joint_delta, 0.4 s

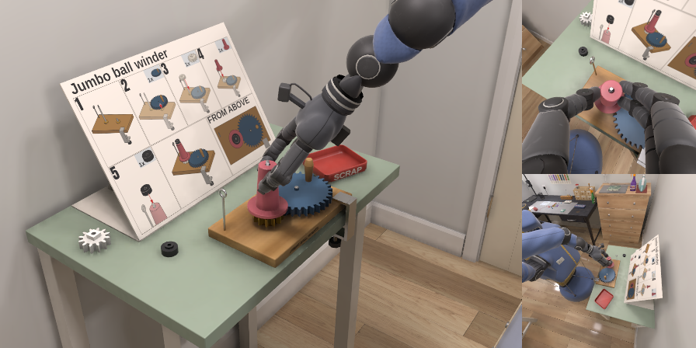R joints 152 26 -116 135 -44 6 -101, 583 51 117, 48 33 -81, 56 -83 0, 27, tips 0 -24 177, 15 25 178, -15 26 178. Torso joints 318. Base. Camera -44 681 651, 62 -60 -51, -70 -71 -1

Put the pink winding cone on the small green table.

R516523547462460574482485t500511496i500492497m500491497 B500500500
